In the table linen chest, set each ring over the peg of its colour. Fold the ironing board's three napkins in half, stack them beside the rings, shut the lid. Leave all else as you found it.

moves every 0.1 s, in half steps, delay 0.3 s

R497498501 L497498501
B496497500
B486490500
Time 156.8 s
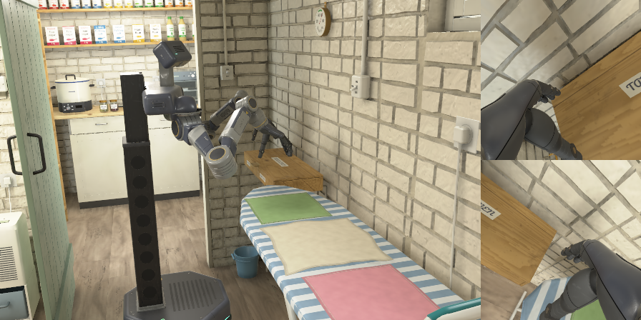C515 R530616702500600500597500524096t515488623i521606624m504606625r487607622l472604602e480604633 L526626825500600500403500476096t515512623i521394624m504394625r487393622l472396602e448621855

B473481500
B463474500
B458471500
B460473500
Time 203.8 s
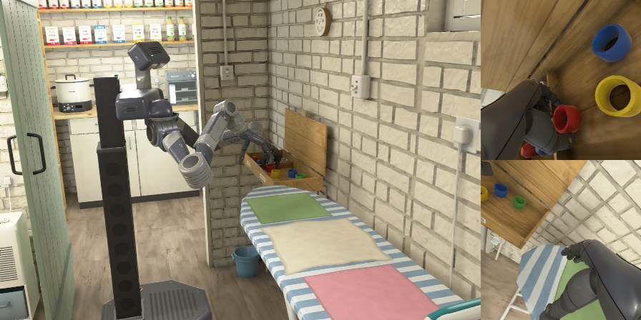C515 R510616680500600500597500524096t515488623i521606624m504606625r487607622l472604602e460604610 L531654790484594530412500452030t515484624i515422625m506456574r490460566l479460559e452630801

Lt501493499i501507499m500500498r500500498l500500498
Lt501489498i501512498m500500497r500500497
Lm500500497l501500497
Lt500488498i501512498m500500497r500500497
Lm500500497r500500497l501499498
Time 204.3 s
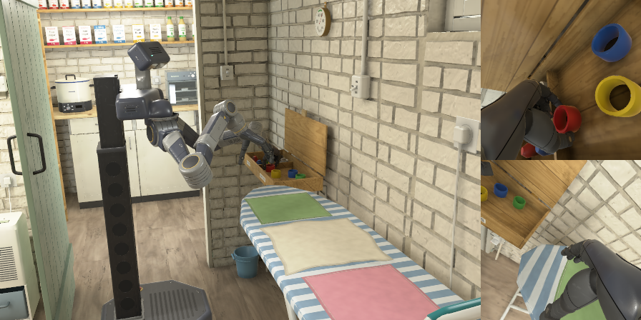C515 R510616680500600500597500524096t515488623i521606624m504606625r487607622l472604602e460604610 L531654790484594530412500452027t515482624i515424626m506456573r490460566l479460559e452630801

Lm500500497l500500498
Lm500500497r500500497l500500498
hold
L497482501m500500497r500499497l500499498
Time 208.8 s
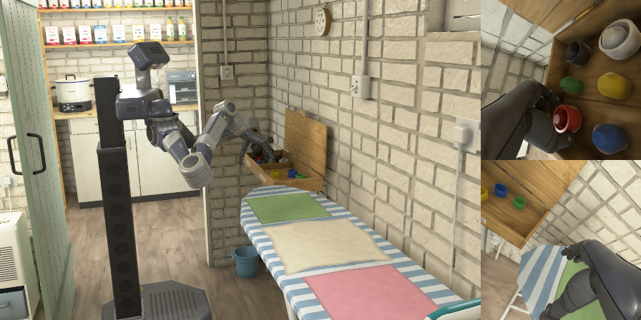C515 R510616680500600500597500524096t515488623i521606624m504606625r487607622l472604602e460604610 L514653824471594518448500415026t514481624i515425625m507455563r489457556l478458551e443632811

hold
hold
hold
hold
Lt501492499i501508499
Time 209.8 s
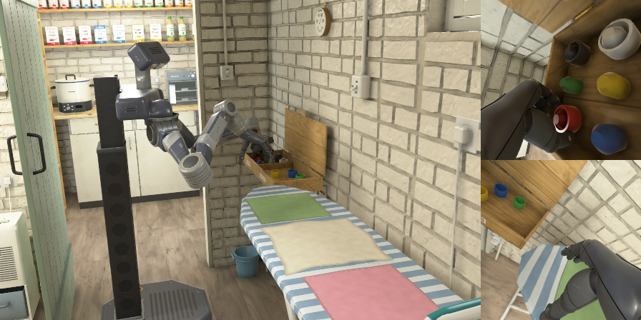C515 R510616680500600500597500524096t515488623i521606624m504606625r487607622l472604602e460604610 L514653824471594518448500415027t514482625i515424625m507455563r490457556l478458551e443632811

Lm500501502r500501502l500501501
Lm500501506r500503503l500501503
Lt501501500m500500507r501503505l500501504
Lt501500500m500500506r500501506l501502506
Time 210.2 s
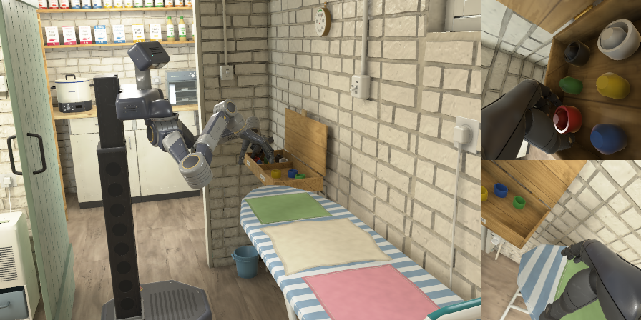C515 R510616680500600500597500524096t515488623i521606624m504606625r487607622l472604602e460604610 L514653824471594518448500415032t514485625i515422625m507455563r490457556l478458551e443632811

Lm500500506r500500505
Ll501500502
Lr500500502l500500502
Lr500500502
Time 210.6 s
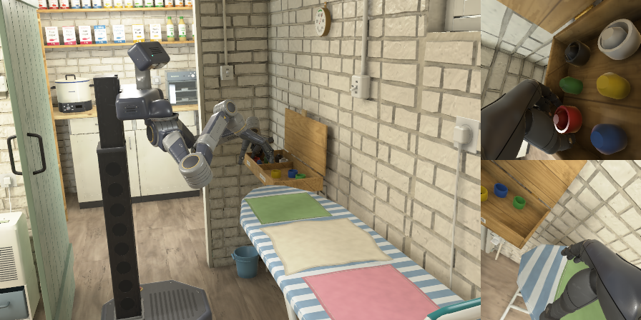C515 R510616680500600500597500524096t515488623i521606624m504606625r487607622l472604602e460604610 L514653824471594518448500415032t515486625i515421625m507456570r490460562l478460556e443632811

L497490501m500500501
L497474501
L497462501l501500501
L498460499
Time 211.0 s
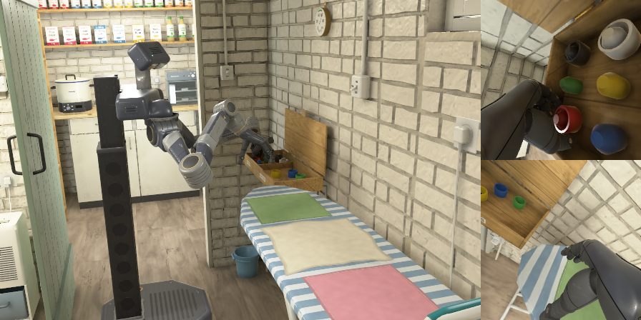C515 R510616680500600500597500524096t515488623i521606624m504606625r487607622l472604602e460604610 L514653824471594518448500415032t515486625i515421625m507456574r490460565l478460559e443632811

L500460496
L500460493
L500470493
L499484497
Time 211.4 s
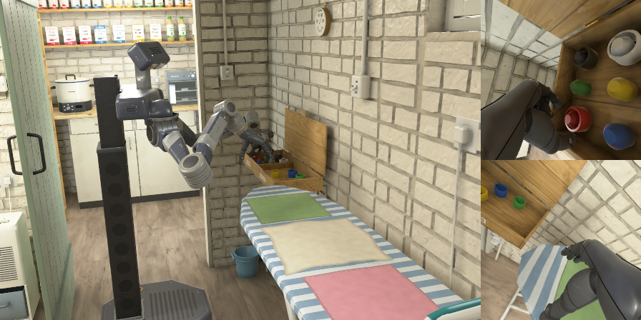C515 R510616680500600500597500524096t515488623i521606624m504606625r487607622l472604602e460604610 L514646824471594518448500415032t515486625i515421625m506456574r490460566l479461560e445629812

hold
L497500501500498500500
hold
hold
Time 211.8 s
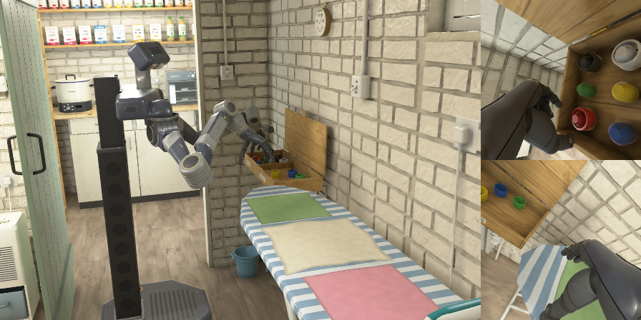C515 R510616680500600500597500524096t515488623i521606624m504606625r487607622l472604602e460604610 L514640823471594518448500415032t515486625i515421625m506456574r490460566l479461560e448626812

L511498479498514499500t500504500i500496500e504494500
L525496457497528498500
L530494448497534498500t500503500
L528494447496534500500
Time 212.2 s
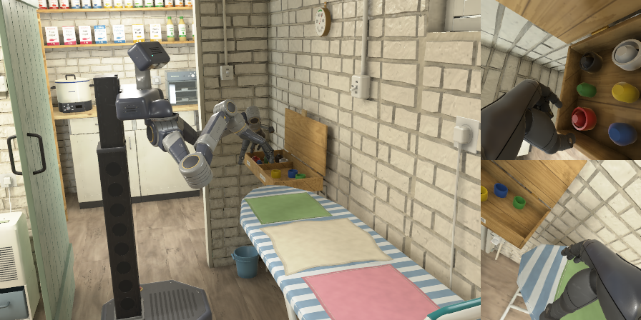C515 R510616680500600500597500524096t515488623i521606624m504606625r487607622l472604602e460604610 L514641822471594518448500415032t515486625i515421625m506456574r490460566l479461560e448626812

L528496447496532500500
L530496448497532498500
L530496448495532497500
L529496450495532497500
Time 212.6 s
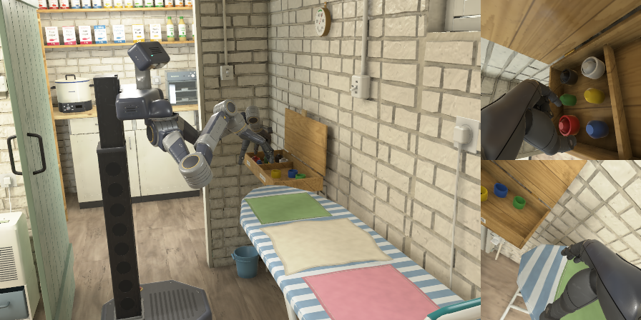C515 R510616680500600500597500524096t515488623i521606624m504606625r487607622l472604602e460604610 L522640811476595522428498431037t515489625i515418625m506456574r490460566l479461560e450625810

L528498447496532500500
L528498447496532500500
L530498448495532497500e511490493
L529498450495532497500
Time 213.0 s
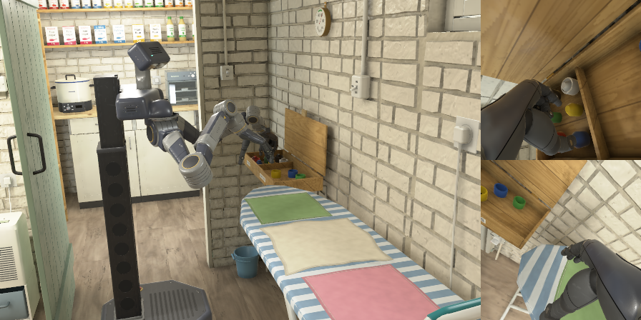C515 R510616680500600500597500524096t515488623i521606624m504606625r487607622l472604602e460604610 L529639799483596524413497451037t515489625i515417625m506456574r490460566l479461560e452625807

L529496450494532499500
L530496448494532499500
L530498448497532498500
L531498446497532498500
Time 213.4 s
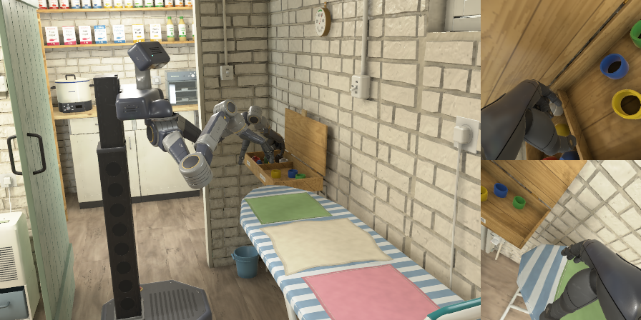C515 R510616680500600500597500524096t515488623i521606624m504606625r487607622l472604602e460604610 L536639787490597524403496474037t515489625i515417625m506456574r490460566l479461560e455623805

L530498448495532497500
L530498448495532497500
L530500448494532499500
L530498448496532500500
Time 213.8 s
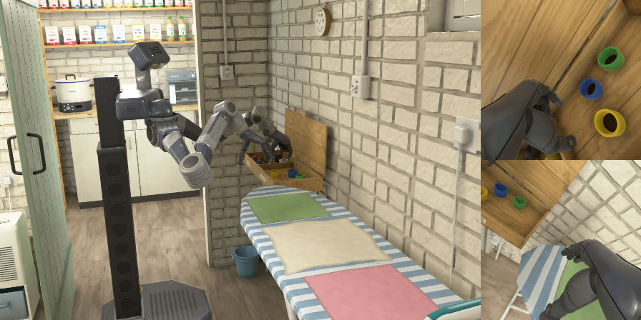C515 R510616679500600500597500524096t515488623i521606624m504606625r487607622l472604602e460604610 L544639775496597523400497499037t515489625i515417625m506456574r490460566l479461560e458621801

L530498448497534498500
L530498448495532497500
L530500448495530497500
L530506448497526498500
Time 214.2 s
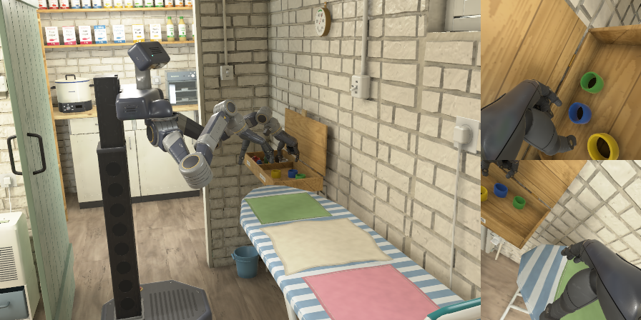C515 R510616680500600500597500524096t515488623i521606624m504606625r487607622l472604602e460604610 L552639763502598520403497524037t515489625i515417625m506456574r490460566l479461560e462618796

L531528446497514498500
L529548450498504499500
L516544470
L504530490
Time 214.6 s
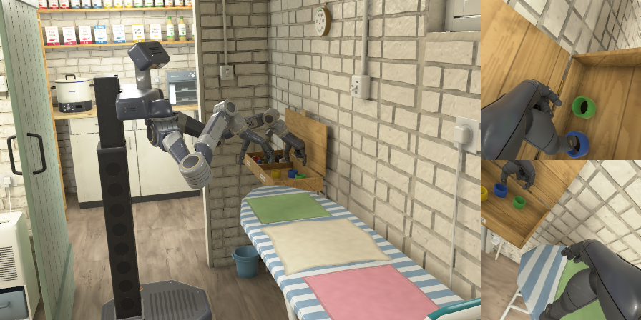C515 R510616680500600500597500524096t515488623i521606624m504606625r487607622l472604602e460604610 L559640751507598516410499543037t515489625i515417625m506456574r490460566l479461560e466613789

L496524502
L496524502
L499522502e499502502
L497520501
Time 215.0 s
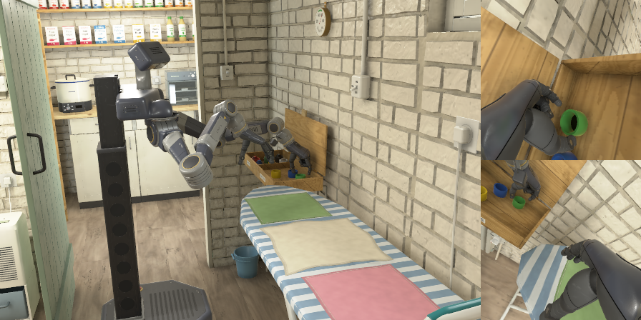C515 R510616679500600500597500524096t515488623i521606624m504606625r487607622l472604602e460604610 L563649745507598516410499544037t515489625i515417625m506456574r490460566l479461560e467613782

L496512502
hold
hold
hold
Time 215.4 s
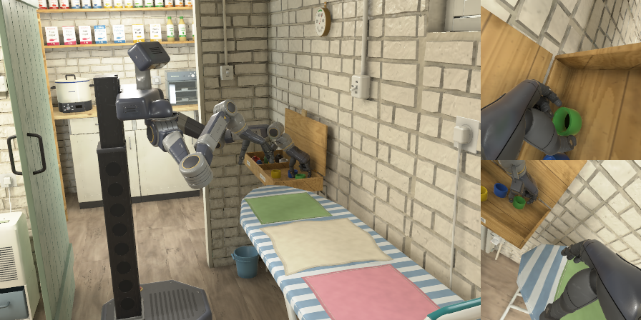C515 R510616679500600500597500524096t515488623i521606624m504606625r487607622l472604602e460604610 L563654745507598516410500544037t515489625i515417625m506456574r490460566l479461560e467614783

Lt500494500i500505500
hold
Li500505500
Lt500496500i500505500
Lt500496500i500505500
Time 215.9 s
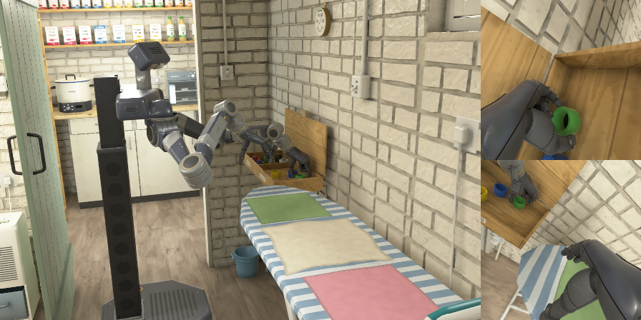C515 R510616679500600500597500524096t515488623i521606624m504606625r487607622l472604602e460604610 L563654745508598516410500544033t515486625i515420625m506456574r490460566l479461560e466615783

Lt500496500i500506500
Lt500498499i500503499
Lt501493499i501507499m500500498r500500498l500500498
Lt501489498i502511498m500500497r500500497
Lt501488498m500500497l501500497
Lt501488498i501512498m500500497r500500497
Lm500500497r500500497l501500498
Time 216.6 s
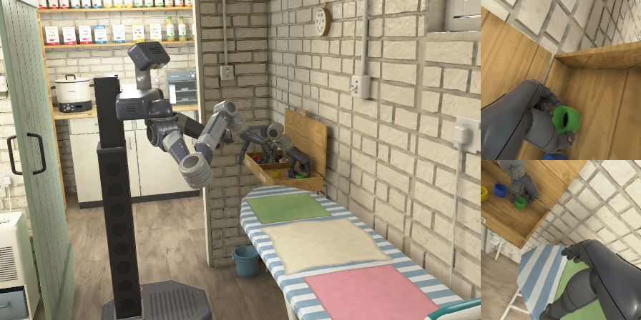C515 R510616679500600500597500524096t515488623i521606624m504606625r487607622l472604602e460604610 L563654745507598516410500544026t515482624i515426625m507456573r490460565l479460559e466615783

Lm500500497l500500498
Lm500500497r500500497l500500498
hold
L499480502m500500497r500499497l500499498
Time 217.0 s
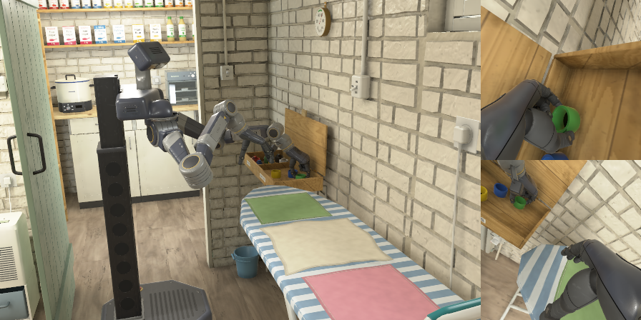C515 R510616679500600500597500524096t515488623i521606624m504606625r487607622l472604602e460604610 L563654745507598516410500544025t515481624i515426625m507456569r490460561l479460556e466615783

L498450503
L493432512m500500497r500499498l500499498
L485434531
L480454547
L477476552m500499499r500499499l500499499
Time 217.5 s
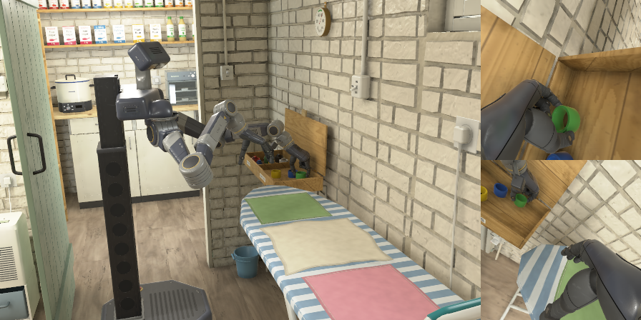C515 R510616679500600500597500524096t515488623i521606624m504606625r487607622l472604602e460604610 L563649745507598516410500544025t515482624i515426625m507456566r490459558l479460553e467613783

L474492557
L474498561
L471498565t500488498r499499499
L470498566
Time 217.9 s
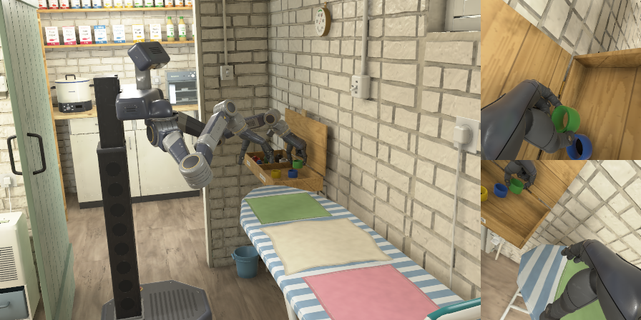C515 R510616680500600500597500524096t515488623i521606624m504606625r487607622l472604602e460604610 L559639754508598516410500544026t515482624i515426625m507456564r490459557l478459552e466613790

L470496571e474514545
L469496573e472512544
L468498574e470514540
L467500576
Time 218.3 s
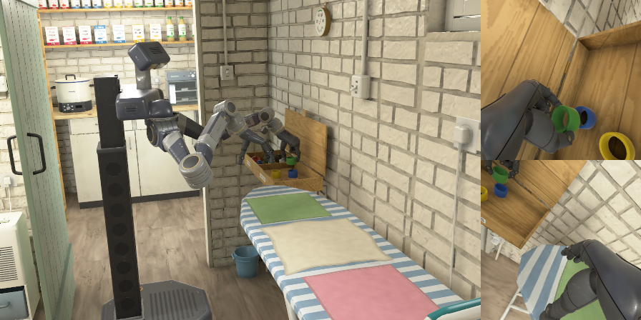C515 R510616679500600500597500524096t515488623i521606624m504606625r487607622l472604602e460604610 L554639768508598516410500544026t515481624i515426625m507455563r490458556l478458551e461618799

L467498579
L467498579
L466498578
L467498576
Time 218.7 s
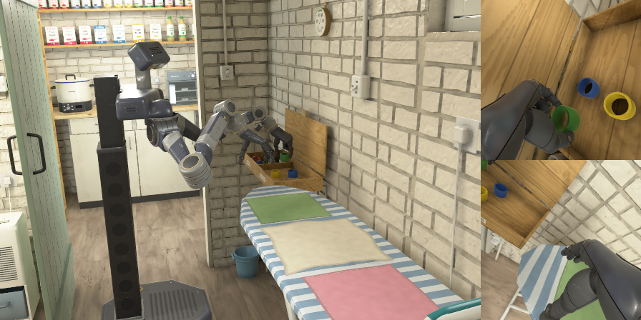C515 R510616680500600500597500524096t515488623i521606624m504606625r487607622l472604602e460604610 L547639784508598516410500544026t515481624i515426625m507455563r490458556l478458551e454622809

L468498577
L468498574
L469500573
L470500571e474498526
